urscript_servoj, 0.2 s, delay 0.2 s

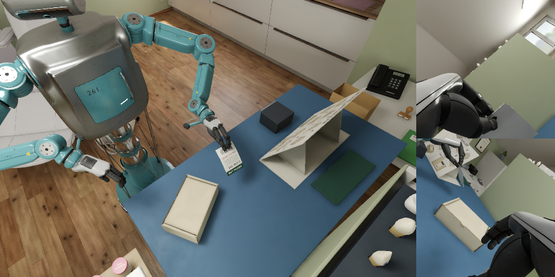R joints 57 64 -69 131 36 -52 48, 437 -180 182, 20 11 -97, 86 46 22, 58, tips 15 10 124, 21 83 126, 5 83 125. L joints 66 48 -96 97 -48 -49 124, 613 194 187, 80 -17 -57, -56 12 -82, 0, tips 15 -40 124, 21 -50 125, 3 -51 125. Torso joints 420. Base. Camera 990 -187 898, -49 40 -77, 68 73 -6
servoj([0.9885, 1.1203, -1.2113, 2.2885, 0.6206, -0.9073, 0.8412]) # right
rq_move(101) # right
set_thumb([0.015, 0.010, 0.124]) # right
set_index([0.021, 0.083, 0.126]) # right
set_middle([0.005, 0.083, 0.125]) # right
servoj([1.1455, 0.8338, -1.6842, 1.6943, -0.8411, -0.8625, 2.1596]) # left
rq_move(255) # left
set_thumb([0.015, -0.040, 0.124]) # left
set_index([0.021, -0.050, 0.125]) # left
set_middle([0.003, -0.051, 0.125]) # left
set_torso([0.420])
set_base([0.000, 0.000, 0.0000])

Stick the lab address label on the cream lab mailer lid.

servoj([0.9899, 1.1156, -1.2117, 2.2868, 0.6204, -0.9116, 0.8411]) # right
rq_move(102) # right
set_middle([0.005, 0.083, 0.126]) # right
servoj([1.1448, 0.8347, -1.6839, 1.6911, -0.8438, -0.8594, 2.1646]) # left
set_thumb([0.017, -0.060, 0.116]) # left
set_index([0.020, -0.037, 0.119]) # left
set_middle([0.004, -0.044, 0.122]) # left
set_base([0.005, -0.110, -0.0314])
